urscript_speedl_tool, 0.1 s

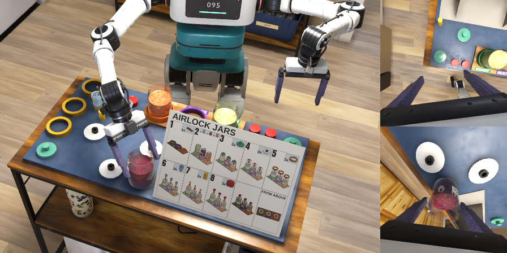R -110 1219 972, 34 85 -40, 76 0 65, 106. L 410 1122 1194, 0 100 0, -100 0 3, 128. Base. Camera 1318, 3 73 68, 100 -4 0

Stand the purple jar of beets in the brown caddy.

speedl(in_tool([0.000, 0.000, 0.000, 0.00, 0.00, 0.00]), a=5) # right
rq_move(102) # right
speedl(in_tool([0.000, 0.000, 0.000, 0.00, 0.00, 0.00]), a=5) # left
rq_move(0) # left
set_base([0.000, 0.000, 0.00])
